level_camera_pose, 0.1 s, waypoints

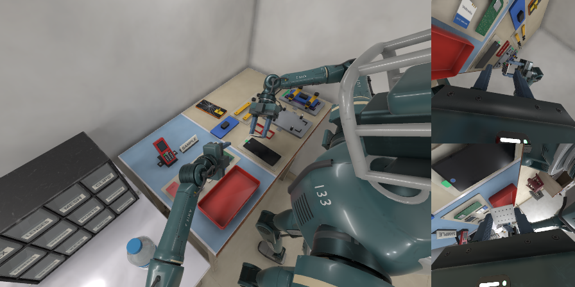R 168 587 526, -27 60 -76, 72 -40 -57, 47. L 41 559 414, 49 48 73, -8 -81 59, 46. Base. Camera 715, 0 78 63, 100 0 0
R542647382473560424572460443047 L510640353549548573492419559046 B500500500

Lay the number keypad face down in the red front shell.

R550655393489585449572471437045 L502644359539577549520440578046
